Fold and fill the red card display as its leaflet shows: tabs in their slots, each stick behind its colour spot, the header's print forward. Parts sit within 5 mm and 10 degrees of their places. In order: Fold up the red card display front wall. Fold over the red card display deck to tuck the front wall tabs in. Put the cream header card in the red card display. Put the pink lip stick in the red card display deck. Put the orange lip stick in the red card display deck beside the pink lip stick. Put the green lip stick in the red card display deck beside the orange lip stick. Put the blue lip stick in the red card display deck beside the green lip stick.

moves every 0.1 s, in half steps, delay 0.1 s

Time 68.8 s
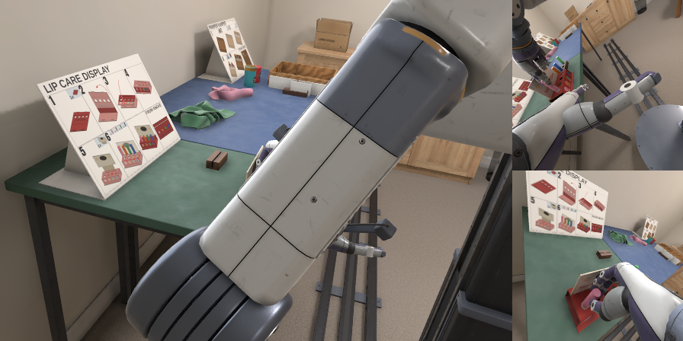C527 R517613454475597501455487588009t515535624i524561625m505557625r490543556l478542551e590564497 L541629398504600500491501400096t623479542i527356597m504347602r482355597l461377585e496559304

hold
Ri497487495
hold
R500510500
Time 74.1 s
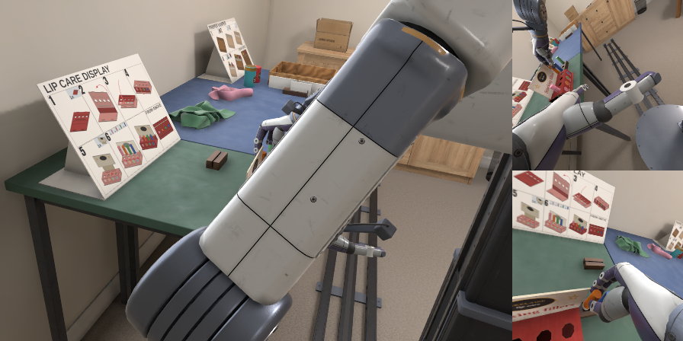C527 R516614496475596489433492574010t515532624i524558626m507557625r490540560l479540555e606529520 L541629399504600500491501400096t623479542i527356597m504347602r482355597l461377585e496559304

R538448459502524496500r500501497l500501498
R541480438502528496500e490534490
R521500416502524496500e469576477
R496504402504518497500r499501499l500501499e454602464
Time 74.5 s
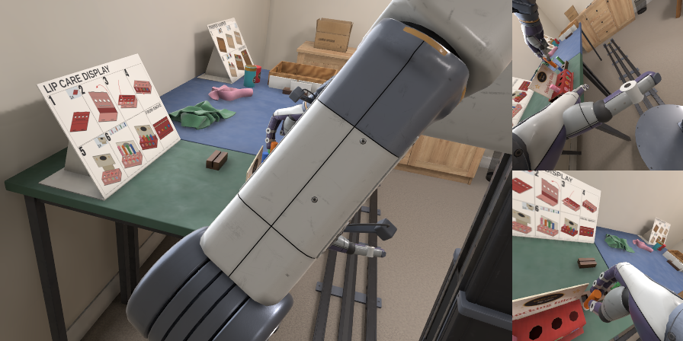C527 R524605487475597494446491584010t515532624i523558626m506557625r490541557l479541552e607527520 L541629398504600500491501400096t623479542i527356597m504347602r482355597l461377585e496559304

R480506398502512496500
R476508405501510498500
R481520426r500501499
R488530450500504500500
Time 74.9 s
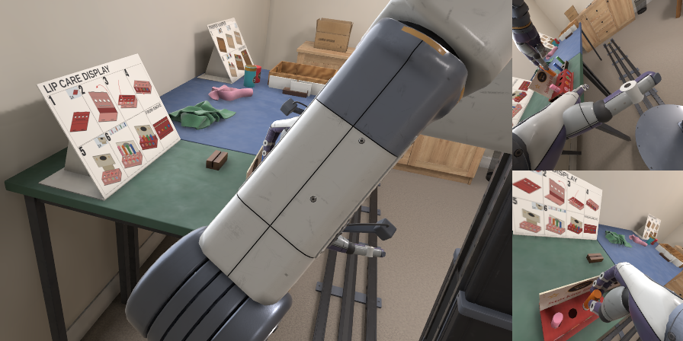C527 R520606468476597497453491588010t515532624i523558626m506557625r490542557l478542551e597548511 L540629398504600500491501400096t623479542i527356597m504347602r482355597l461377585e496559304

R495524477
R499510493500502500500
hold
hold
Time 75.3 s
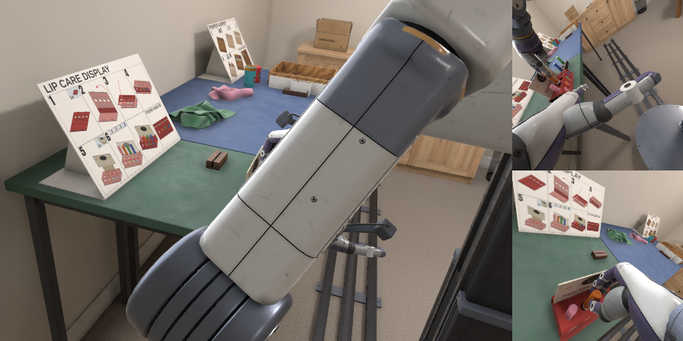C527 R519610463476597498455491589010t515532624i523558626m506557625r490542556l478542551e594555506 L541629398504600500491501400096t623479542i527356597m504347602r482355597l461377585e496559304

hold
R499504502499500502500
R496508503498500504500
R499508502498500504500
R500506500
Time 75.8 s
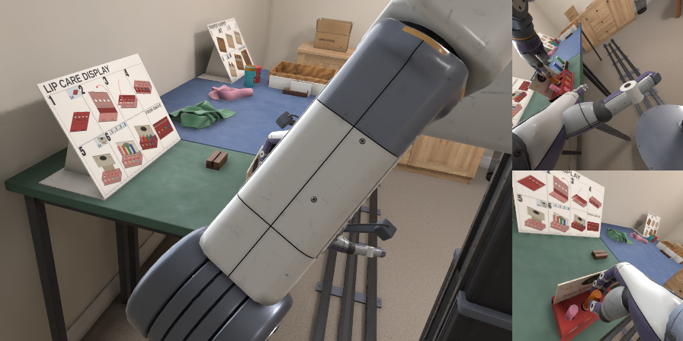C527 R518611464475597497455491589010t515532624i523558626m506557625r490542556l478542551e594555506 L541629398504600500491501400096t623479542i527356597m504347602r482355597l461377585e496559304

R500510500
R500514500
R500512500
hold
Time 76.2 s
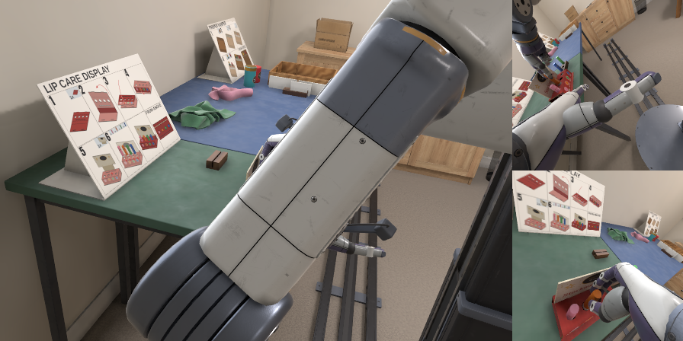C527 R518613464474597497455491589010t515532624i523558626m506557625r490542556l478542551e595555506 L541629398504600500491501400096t623479542i527356597m504347602r482355597l461377585e496559304

hold
hold
R500518500e496502500
R500536500e496506495
R498542499e497508494
